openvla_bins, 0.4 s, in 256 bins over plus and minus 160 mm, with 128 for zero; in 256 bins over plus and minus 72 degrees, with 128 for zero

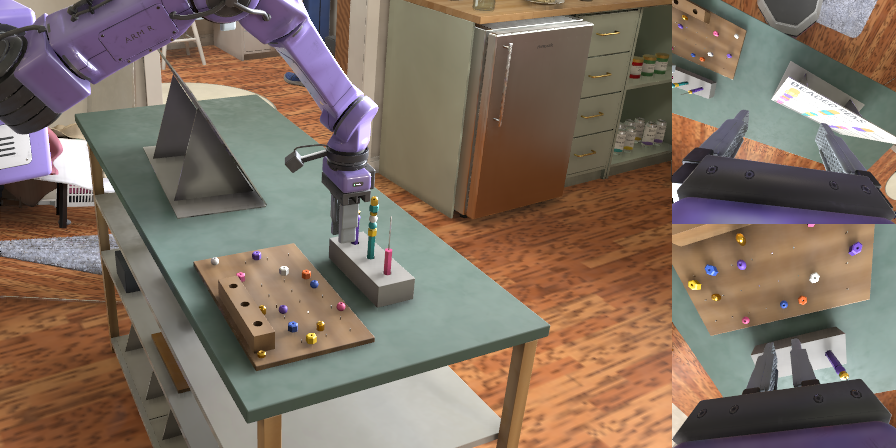R 12 12 1323, -4 89 45, -38 -43 82, 22. L -232 -388 1466, -4 89 45, -63 -37 68, 94. Base. Camera 721, 4 -89 -45

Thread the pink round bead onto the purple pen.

129 177 110 128 130 129 60 128 128 128 128 128 128 255 128 128 128
